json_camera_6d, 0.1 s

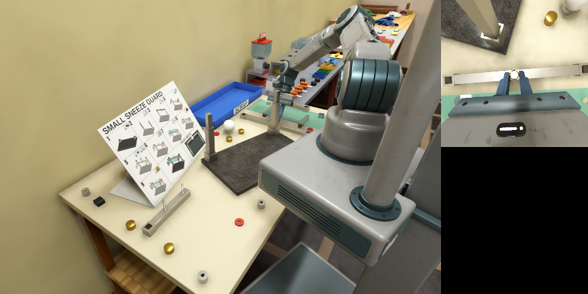R 249 -128 1236, -24 95 18, -83 -30 47, 20. Base. Camera 630, -2 -83 -56
{"arm": {"position": [0.249, -0.128, 1.236], "rotation": [-0.506, 0.034, -0.862, -0.828, -0.299, 0.474], "gripper": 0.020}, "base": [0.000, 0.000, 0.000]}

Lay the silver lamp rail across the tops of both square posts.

{"arm": {"position": [0.248, -0.161, 1.214], "rotation": [-0.563, 0.029, -0.826, -0.786, -0.327, 0.525], "gripper": 0.000}, "base": [0.000, 0.000, 0.000]}
